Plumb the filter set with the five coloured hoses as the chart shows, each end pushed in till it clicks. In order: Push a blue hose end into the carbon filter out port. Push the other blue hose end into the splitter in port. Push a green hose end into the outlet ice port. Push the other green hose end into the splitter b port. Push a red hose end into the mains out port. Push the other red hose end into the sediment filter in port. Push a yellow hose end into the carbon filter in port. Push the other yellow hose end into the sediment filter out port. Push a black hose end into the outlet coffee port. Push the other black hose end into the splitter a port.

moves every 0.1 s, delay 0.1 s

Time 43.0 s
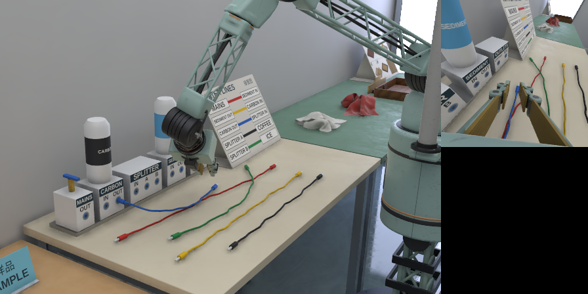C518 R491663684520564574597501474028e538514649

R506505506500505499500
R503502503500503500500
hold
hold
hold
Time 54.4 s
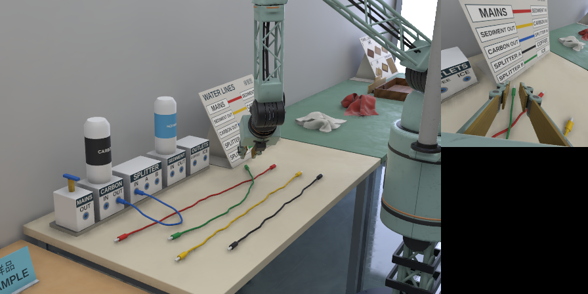C518 R527666734489564576599500515028e543494672

R500510503
R500518505
R500522506
R500521505500499500500
R500517504
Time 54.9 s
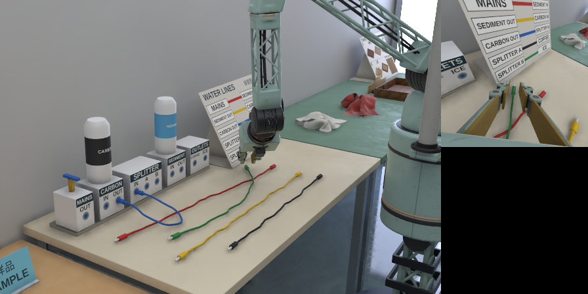C518 R527674736489564576599500515028e537503672

R501510502
R500505501
hold
hold
hold
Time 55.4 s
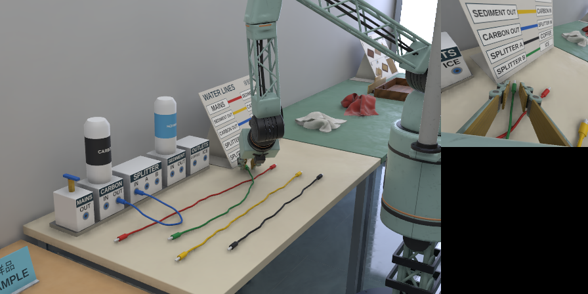C518 R527678737488564576599500515028e535506673

R500500500500500500471
hold
hold
hold
hold
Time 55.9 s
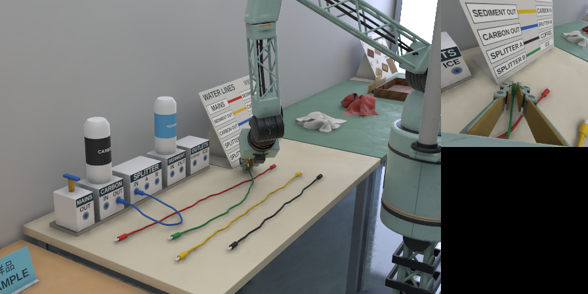C518 R527678737488564576599500515013e535506673

hold
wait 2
R500495500500499500500
R500488499500498500500
R498479497500494500500
R494474496500490500500
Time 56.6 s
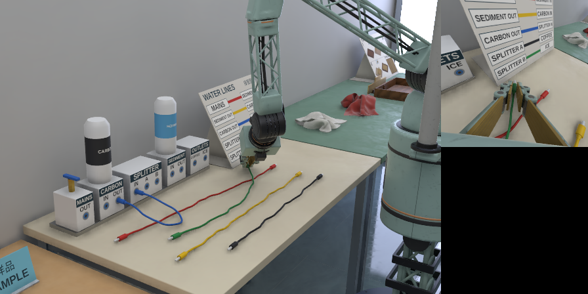C518 R526673737485564575598500520012e538501673

R490471493500486500500
R486472491501483500500
R484477489501481501500
R482485489500481501500
R482494489500481501500
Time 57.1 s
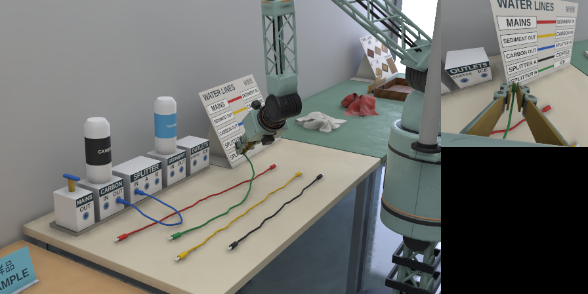C518 R519660732463564567587499549012e547488674

R480501490500481501500
R477507492500481501500
R475511495500481501500
R474513498499482501500
R475514500499484501500
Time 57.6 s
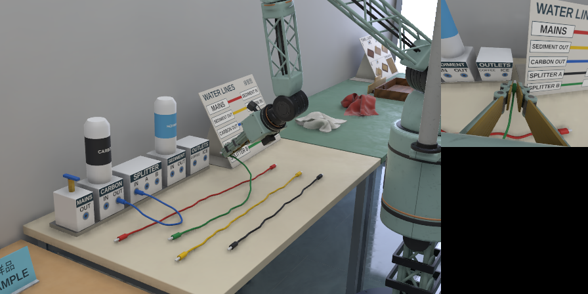C518 R507664728443564552567499574012e542492681

R479511501499487500500
R485508502499490501500
R492505502499494501500
R496503501
R499501501499499500500
